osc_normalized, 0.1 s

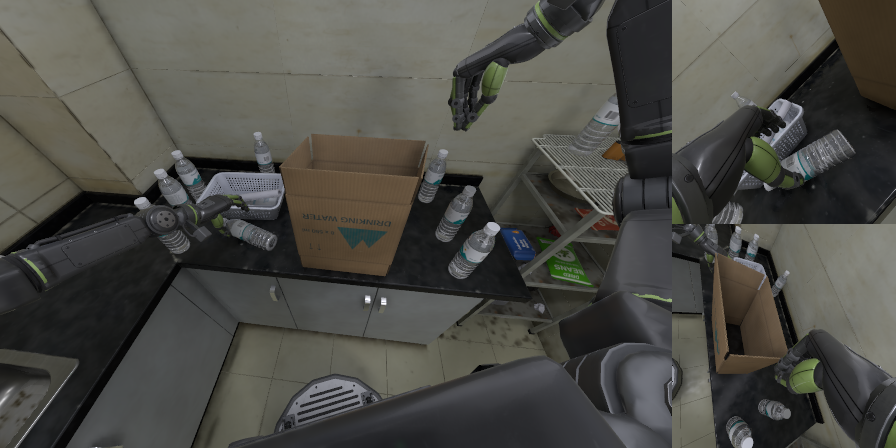R 443 -341 1251, -8 -4 -100, 88 47 -9, 0, tips 15 41 124, 21 51 126, 4 49 125, -12 51 121, -28 53 109. L 631 174 916, 26 -21 -94, -72 61 -33, 79, tips 15 1 125, 21 -94 126, 4 -94 125, -13 -94 122, -28 -95 107. Base. Head -13 49. Camera 98 -20 1436, 64 -15 -75, -23 -97 0

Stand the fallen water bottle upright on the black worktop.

[0.011, 0.004, -0.003, 0.000, 0.000, 0.000, 0.99, 0.000, 0.000, 0.000, 0.000, 0.000, 0.000, 0.000, 0.000, 0.000, 0.000, 0.000, 0.000, 0.000, 0.000, 0.000, 0.007, 0.002, -0.005, 0.000, 0.000, 0.000, -0.65, 0.000, 0.000, 0.000, 0.000, 0.000, 0.000, 0.000, 0.000, 0.000, 0.000, 0.000, 0.000, 0.000, 0.000, 0.000, 0.000, 0.000, 0.000, 0.000, 0.000]
